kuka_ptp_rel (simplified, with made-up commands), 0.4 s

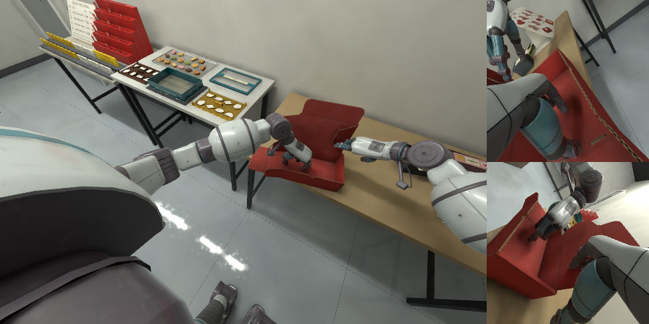R joints 63 43 -61 91 92 -39 -77, 762 -96 129, 51 19 -84, -7 98 18, 67, tips 21 -2 153, 23 117 155, 9 55 93. L joints 45 33 -43 95 61 -62 -43, 661 82 23, 15 3 -99, -24 97 0, 39, tips 21 -17 153, 22 -99 154, 9 -54 93. Torso joints 534. Base. Camera 129 38 721, 49 30 -82, 52 -85 0

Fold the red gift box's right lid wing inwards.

R: PTP_REL {A1 0.32, A2 -0.74, A3 0.01, A4 -0.79, A5 -0.15, A6 -0.23, A7 -0.02}
R: GRIP(69.2)
R: SET_index({index_x -0.4, index_y 1.2, index_z -0.3})
L: GRIP(41.4)
